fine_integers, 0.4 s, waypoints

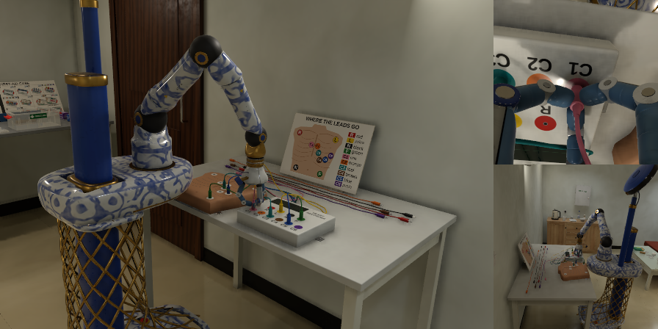R 269 -302 58, 0 -1 -100, 39 92 -1, 7, tips 0 -10 131, 12 6 132, -10 6 131. Base. Camera -760 -1255 614, 69 67 -28, 70 -71 3
26866,-30213,5782,-6269,-30746,107,743,0,-1046,13121,1155,628,13156,-1002,574,13135,0,0,0

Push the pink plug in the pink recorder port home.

26884,-30277,5668,-6281,-30733,-144,1100,0,-1322,13108,1252,695,13162,-1202,651,13138,-19,34,1
